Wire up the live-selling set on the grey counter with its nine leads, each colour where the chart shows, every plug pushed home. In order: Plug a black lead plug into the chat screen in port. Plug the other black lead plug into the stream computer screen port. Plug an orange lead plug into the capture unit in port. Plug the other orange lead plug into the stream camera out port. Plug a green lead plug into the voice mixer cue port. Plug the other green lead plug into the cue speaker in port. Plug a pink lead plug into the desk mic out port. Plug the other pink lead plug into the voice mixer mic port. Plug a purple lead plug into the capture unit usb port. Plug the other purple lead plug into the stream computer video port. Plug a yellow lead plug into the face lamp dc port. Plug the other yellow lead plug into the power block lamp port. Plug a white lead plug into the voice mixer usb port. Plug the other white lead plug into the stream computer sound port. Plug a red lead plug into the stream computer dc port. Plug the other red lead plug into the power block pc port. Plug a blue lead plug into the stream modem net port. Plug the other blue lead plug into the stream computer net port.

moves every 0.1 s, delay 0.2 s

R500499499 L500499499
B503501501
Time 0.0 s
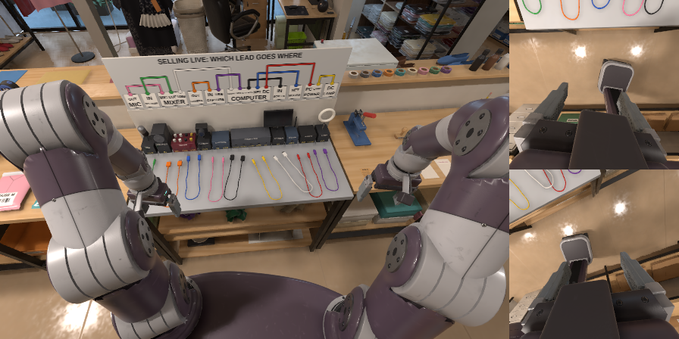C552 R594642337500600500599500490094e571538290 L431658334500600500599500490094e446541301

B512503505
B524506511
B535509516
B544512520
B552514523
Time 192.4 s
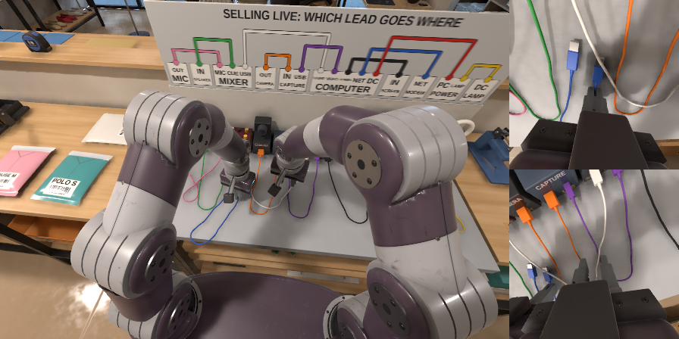C552 R530644354509596526594501467025e542542291 L491660349500600502592501462003e476548307

L493496483498500500500
L495500488
L498504495
L499504498
L500501499
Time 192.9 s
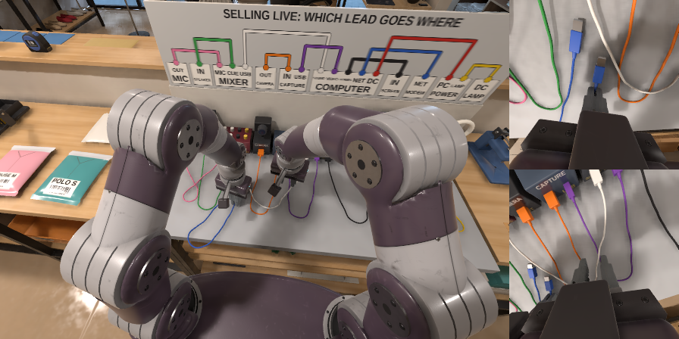C552 R530644354509596526594501467025e542542291 L489658343500600500592500462003e475545303

hold
hold
hold
hold
hold
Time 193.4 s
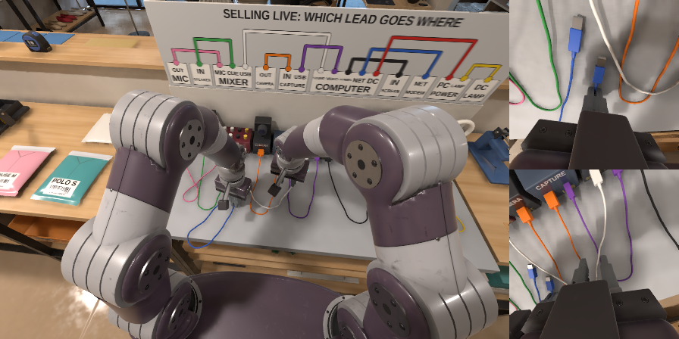C552 R530644354509596526594501467025e542542291 L489659343500600500592500462003e475546304

L499499499
hold
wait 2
L500500500500500500521
hold
hold
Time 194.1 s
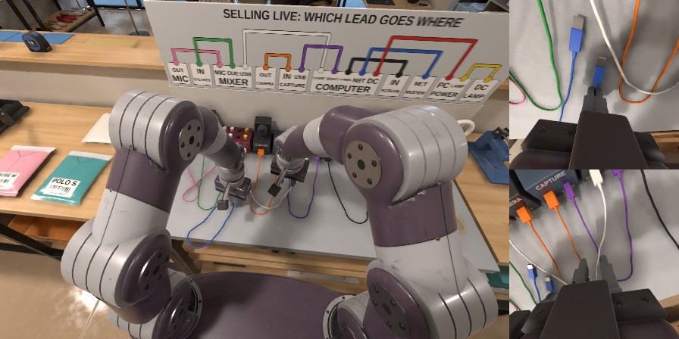C552 R530644354509596526594501467025e542542291 L488659343500600500592500462003e475546304

hold
L500498499
R501499499 L499489499
R502499499 L498479500
R499500498 L495472505501501500500
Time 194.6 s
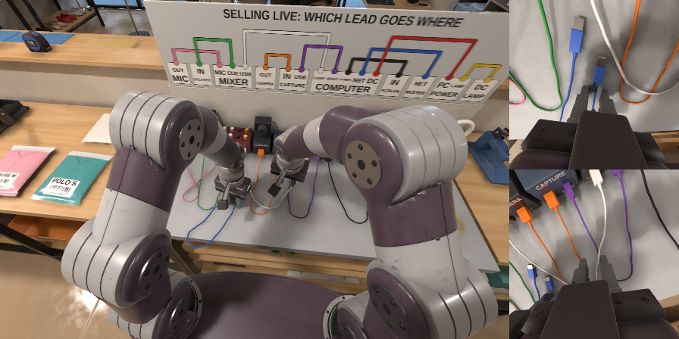C552 R530644354509596526594501467025e542542291 L488659343500600500593500462024e474546304

R493501497 L492470513503502499500
R480502497500501500500 L489478528506503498500
R468503496 L488489541508505496500
R460503496499501500500 L487495549510506495500
R456504496499501500500 L488496552511507495500
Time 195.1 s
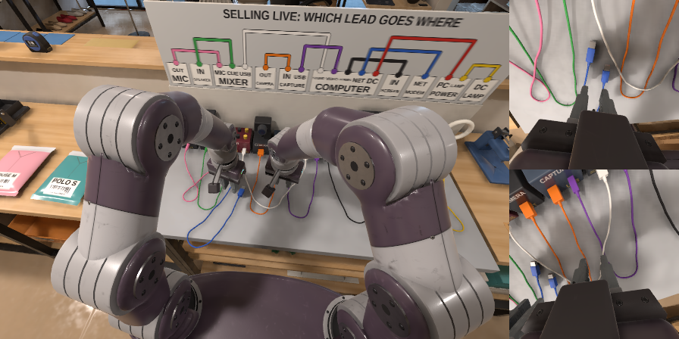C552 R524645353509596526594500466025e540543292 L484646352503600506591500459024e470541299

R453504496500502500500 L490496552511507495500
R452503496 L493496550511506495500
R458502497500501501500 L498496539509504496500
R467502498 L503497526507503497500
R479501499 L506498514
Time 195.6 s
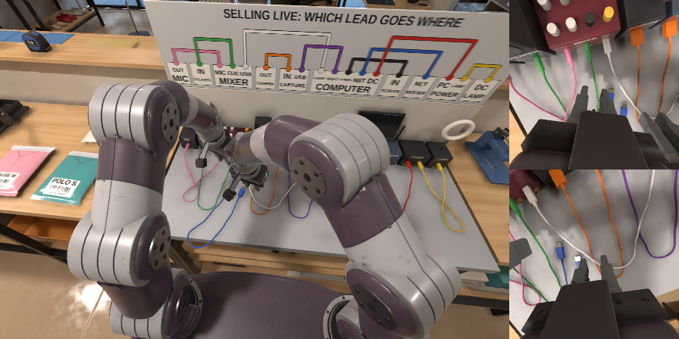C552 R501647351511596525593499463025e528548293 L479645378514596522586499448024e466546309

R489499499 L506498506502501499500
R496499499
L502499499501500500500
hold
hold
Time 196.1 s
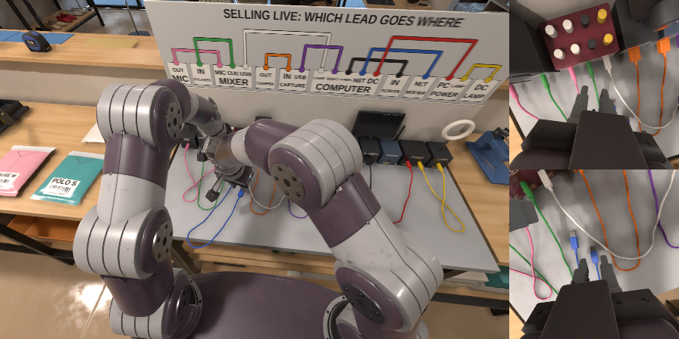C552 R492647351510596525593500463025e522551295 L481644384517595526584500446024e466548313

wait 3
R501499499
hold
hold
R501507499500498501500
R501515499500497501500
R501520499500498500500
R501520499500499500500
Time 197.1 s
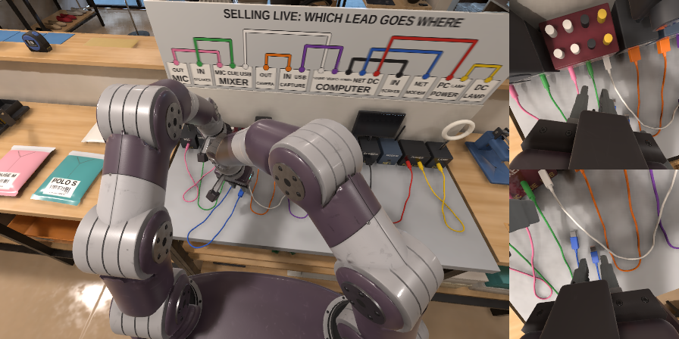C552 R492649351509597525593500464025e522551295 L481644384517595527584500446024e466548313

R500517499
R500511499
hold
R501501499
hold
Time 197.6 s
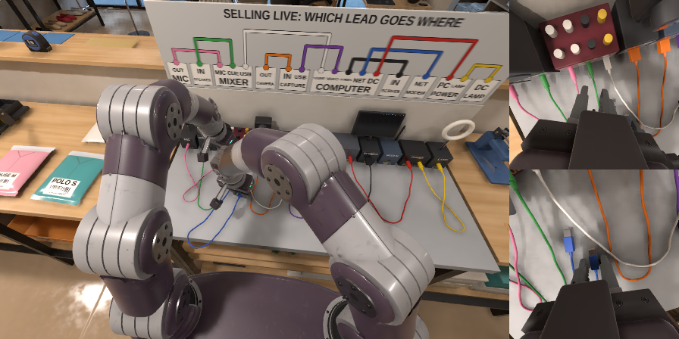C552 R492658351508597524594500466025e520556298 L481644384517595527584500446024e466548312

R501499499500500500475
hold
hold
hold
hold
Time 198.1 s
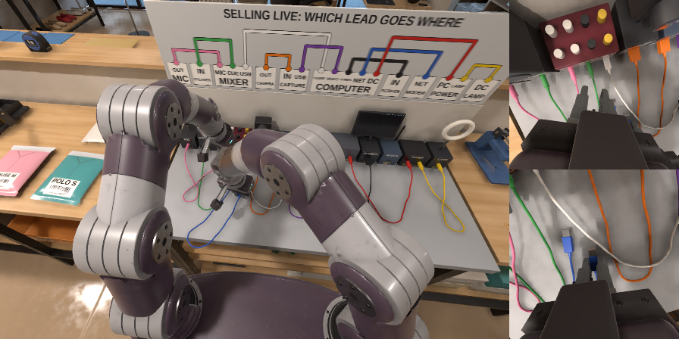C552 R492658351508597524594500466014e520556298 L481644384517595527584500446024e466548312

hold
R500489499
R501479499
R504471497 L502500496
R509468496500500500500 L503501492
R521476490 L507502483
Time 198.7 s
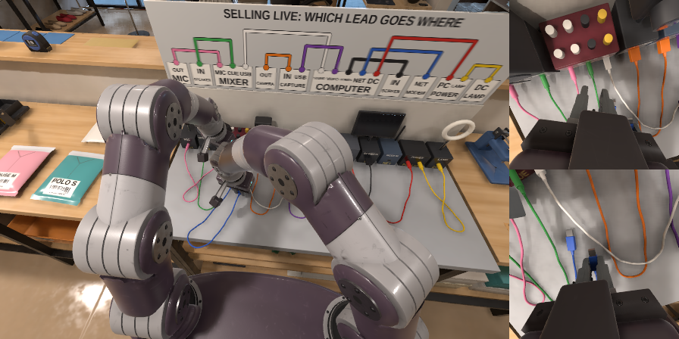C552 R493653351508597525594501466014e521554297 L481644384517595527584500446024e466548312

R532488485 L510503474
R539494481500499500500 L513505468
R541496481 L513505467
R533497485 L511504473
R522498490 L507503482
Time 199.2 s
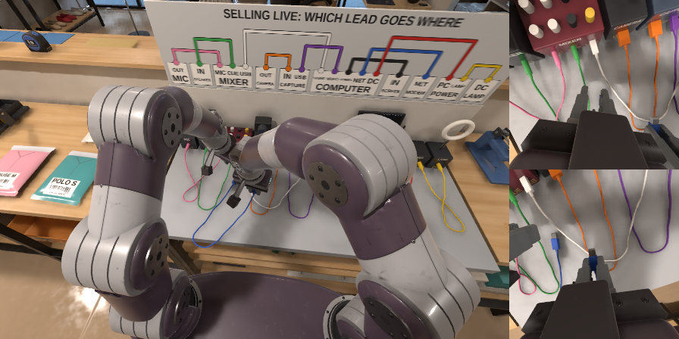C552 R507644345507596525594502467014e531544289 L486646372517595527584500446024e467545307

R512499494 L503501490
R505500497 L501500495
R502499498
hold
R500499499
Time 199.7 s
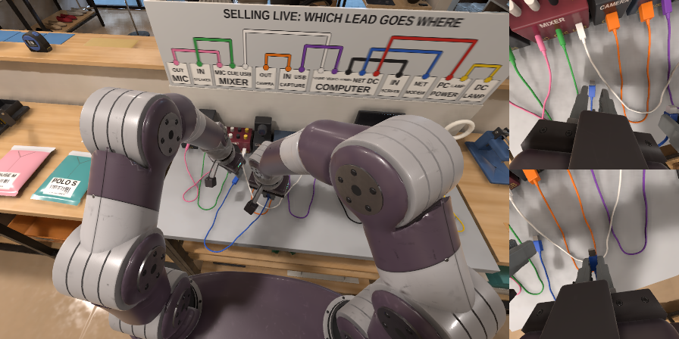C552 R515644341508597525594501467014e537541284 L488648366517595527584500446024e469544302

hold
hold
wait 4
L499504498500496500500
L498509497500492500500
L497516496500492500500
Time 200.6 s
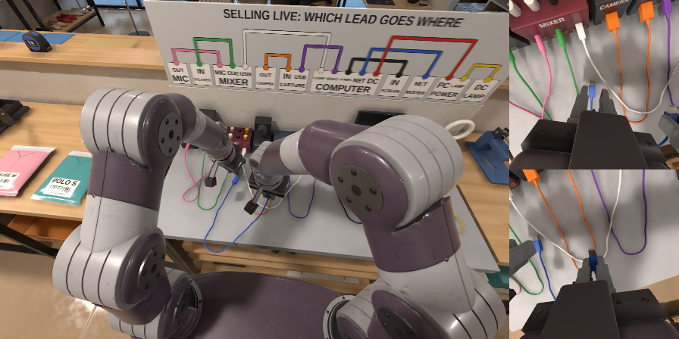C552 R515644341508597525594501467014e537541284 L488648366517595527584500446024e468544302

L498522497500493500500
L499521498
L500515498500498500500
L500507499
R500499498 L500501499
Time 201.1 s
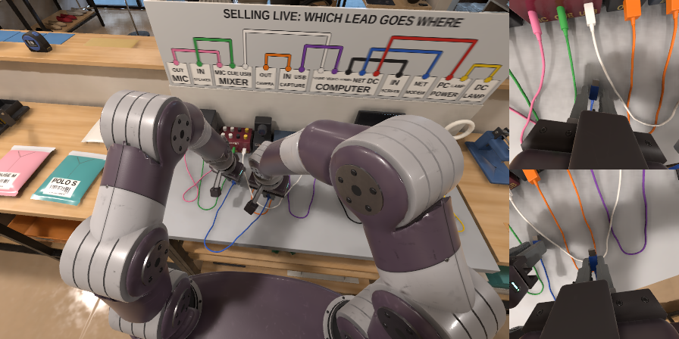C552 R515644341508597525594501467014e537541284 L487658365514595528590500457024e470547307

L500499499500500500476
hold
hold
hold
hold
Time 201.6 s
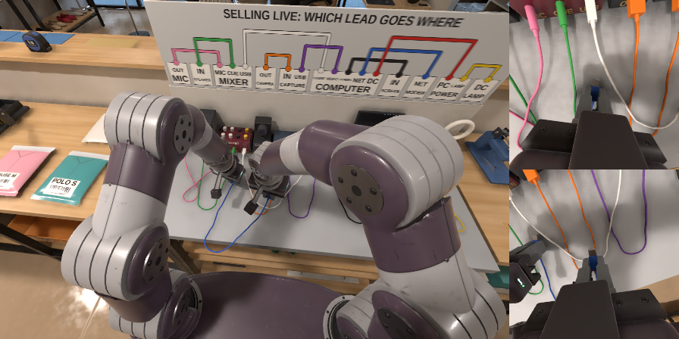C552 R515644341508597525594501467014e537541284 L487659365513595528590500457014e470548308

hold
R500499499500499500500 L500488499
R500497500 L500475499501499500500
R502487504503497499500 L500461498502496500500
R504476509505495498500 L499452496504494499500
R506464513508494497500 L498447495505491498500
R507455517510493497500 L498446495507489497500
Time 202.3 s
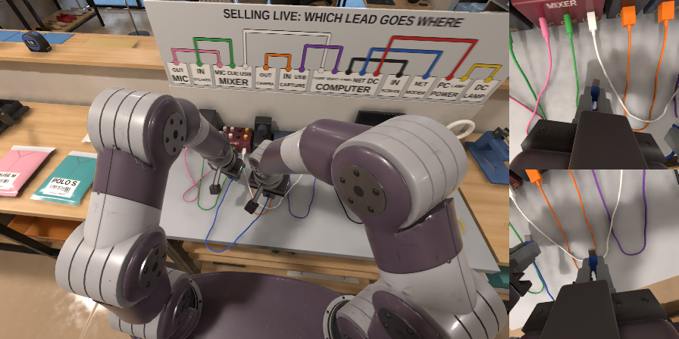C552 R515642342508596526595501469014e538540283 L487649364513595530591500460014e469543302

R508451518510492497500 L498446496508488497500
R509452519510492498500 L498446496508488498500
R516454519510492498500e507496490 L504448495507488499500e494486467
R525458516509493498500 L513454495506490499500e496489475
R537470510507496499500 L527467497505493499500
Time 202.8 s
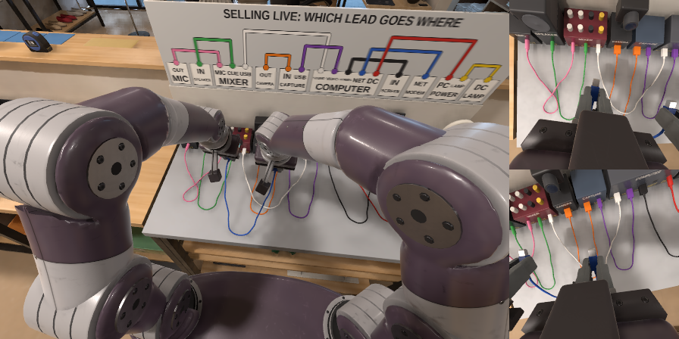C552 R519619351507590543599501483014e545534274 L486621363510589545598500478014e465533280

R546482505505498499500 L538481499503496499500
R552492502 L545491500
R553498500 L547497500
R553500499 L548500500
R553500499 L547500499
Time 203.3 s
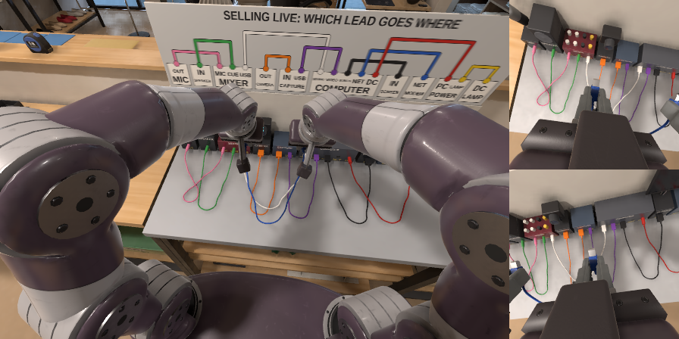C552 R539606357504585553600501491014e552532264 L500607362505585552600501490014e466531276

R554500499 L547500499
R554500498 L547500500
R553500498 L547500500
R551501498 L545500499
R541501498 L536500499
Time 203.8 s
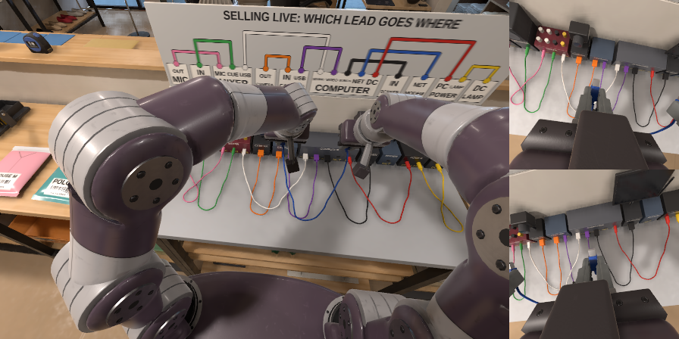C552 R567606357504585553600500491014e555532263 L525607362504585552600501490014e478535284

R529500499 L525500500
R515499499 L513499500
R504500499500500500500
L499499498500500500500
hold
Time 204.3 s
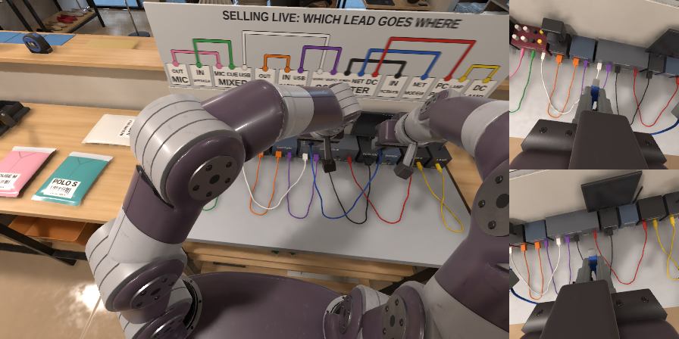C552 R586606356505585552600500490014e558532267 L542607362505585552599500490014e488539289

hold
hold
hold
R498499499 L498499499
L497499499
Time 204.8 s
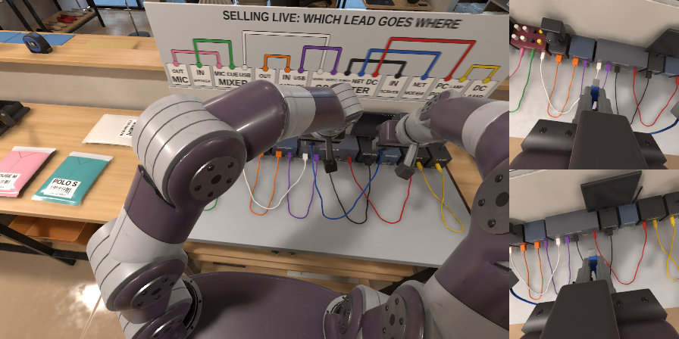C552 R586606357505585553600500491014e559532267 L542607362505585552599501490014e488539289

R498499499
hold
hold
hold
B500496500
B500485500
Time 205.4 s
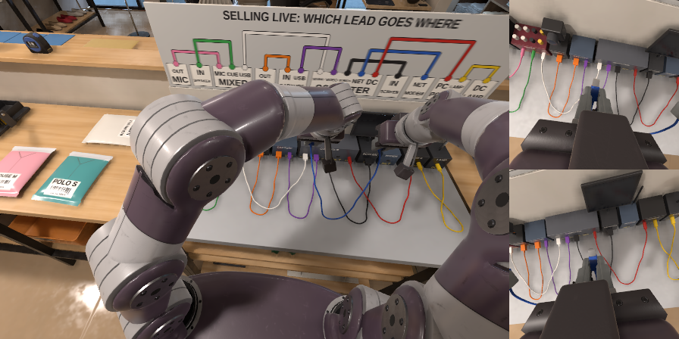C552 R586606357505585553600500491014e559532267 L542607362505585552599501490014e488539289

B500469500
B500456500
B500448500
B501446499
B501449499
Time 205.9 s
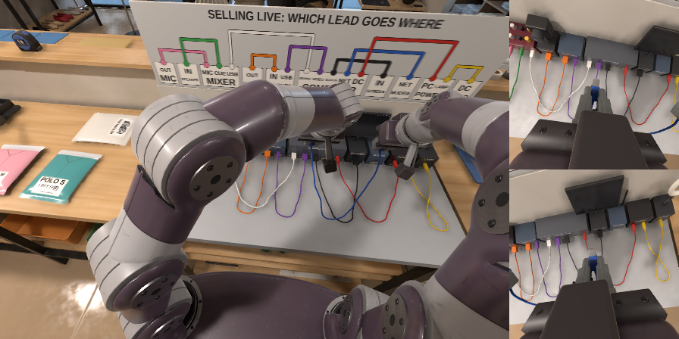C552 R586606356505585552600500491014e557532267 L542607362505585552599500490014e486539289

B500460500
B500475500
hold
hold
hold
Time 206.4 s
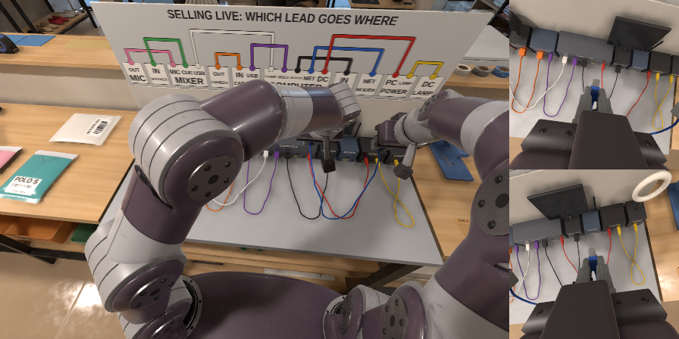C552 R585607357504585553600501491014e556532267 L540607362504585552599501490014e485539289

hold
L504500499
hold
hold
hold
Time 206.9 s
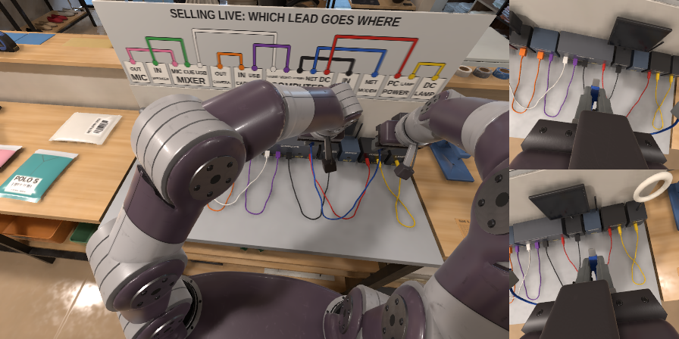C552 R586606357505585553600500491014e559532267 L542607362505585552599501490014e488539289

hold
R499510500498500500500e502507505 L499511500498500500500e501509502
R499523502496500500500e505509512 L499523501497500500500
R499536508494500501500e509509525 L500535508495500500500
R500543514492500501500e513510537 L500542514493499500500
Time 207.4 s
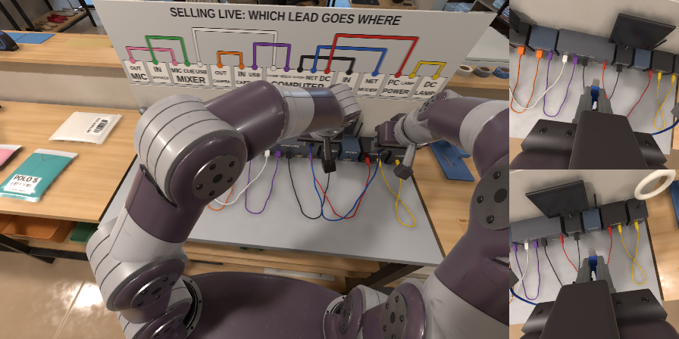C552 R586608357505586551600500491014e559531268 L542609362505586550599501490014e488538290

R501547519491500501500e515515544 L500548519492500500500
R502547521491500500500e514520547 L501547522493500500500
R501546521491500500500e513524547 L501545522493500500500
R501545521491500501500e512528545 L501544521493500500500
R501541520493500501500e510529540 L501540521495500500500
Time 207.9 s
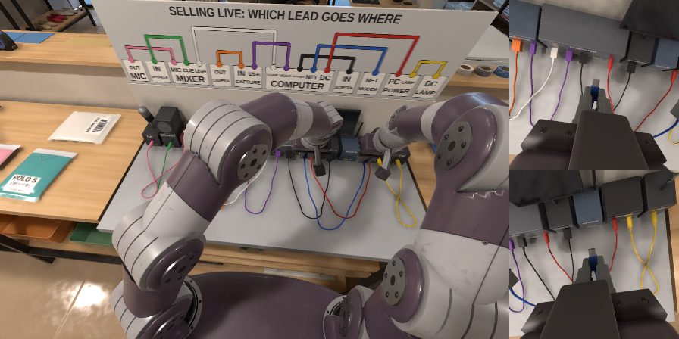C552 R586629365504593538600500491014e565539287 L542630370504592540600500490014e495549301

R501535519495500500500e508528534 L501536520497500500500
R501526516e505522525 L501527516
R501518512e504517517 L501518512500500499500
R500509506e502510510 L500509507
R499503503500500500500e501505505 L499503503
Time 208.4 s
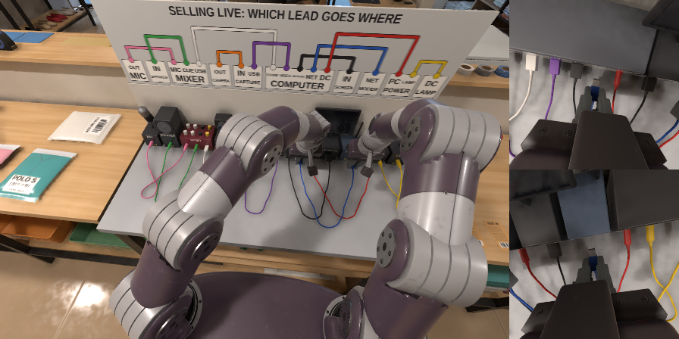C553 R588651376502597526600500491014e570553306 L543651381503595531600500491014e502564314

Re501502503 L499500500
hold
hold
hold
R501499504 L501499505499501501500
R502499510 L502499511
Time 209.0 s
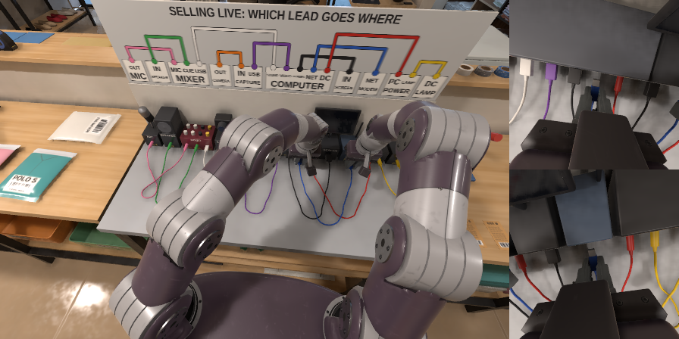C552 R588653378502597526600500491014e571556309 L543654383503595531600499491014e502567316

R502500512 L502499512
R500500510 L500499510
R499498505
R500498503501500499500 L500499503
hold
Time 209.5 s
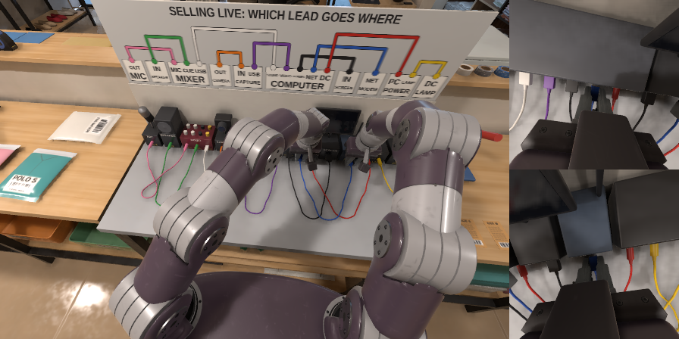C552 R589653382502597525600500491014e571559312 L544653387502595530599501490014e504571320

hold
R500498504 L500499505
R500498507 L500499508
R500498509 L500499509
R500499510 L501499510
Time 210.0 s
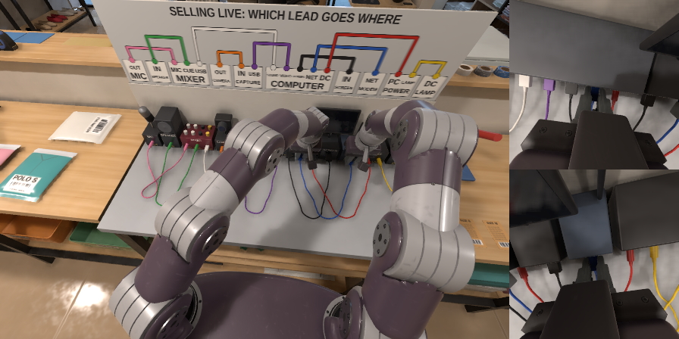C552 R589653383503597525600499491014e571559313 L544653388502595530600501490014e504572321

hold
R500499505
R500499501 L500499503
R499499498 L499499499
R499499497 L499499498
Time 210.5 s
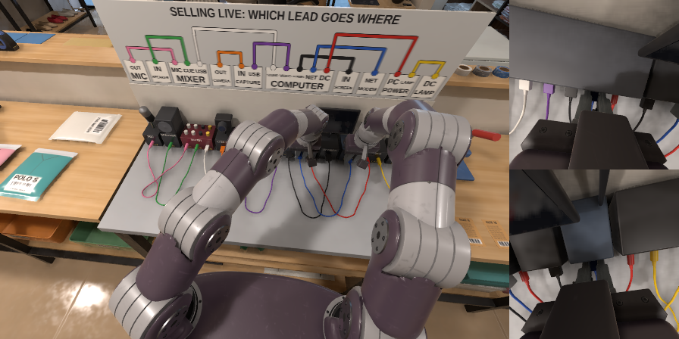C552 R589653385503597525600499491014e571561316 L545653390502596529600501490014e504574323

hold
hold
hold
R499498498500500500514 L499499499500500500514
hold
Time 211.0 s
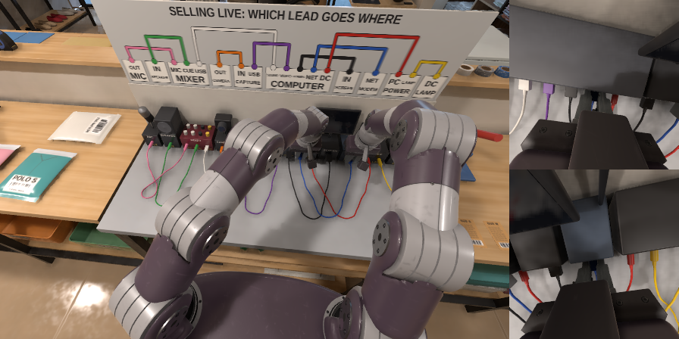C552 R589653384503596526600499491014e571559313 L544653388503595530599500490014e503572320

hold
R499499499
hold
hold
hold
R499487496 L499488496
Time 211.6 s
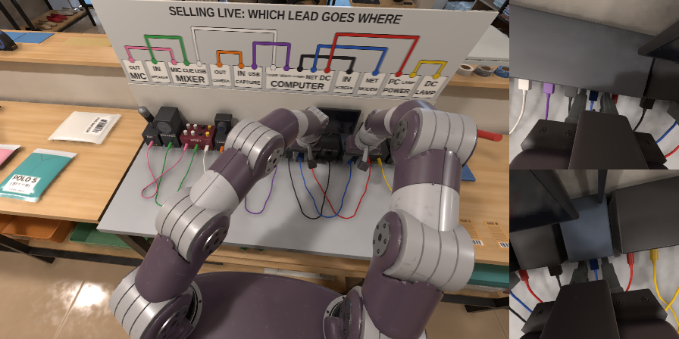C552 R589653383503596526600499491028e571559313 L544653389503595530599500490028e504572320

R498476493500500500540 L497476493500500500540
R495469489501500500540 L488469489501500500540
R492469486501500500540 L478469487502500499540
R488474485502500500526 L466474487502500499526
R485480484504500500500 L456480487502500500500
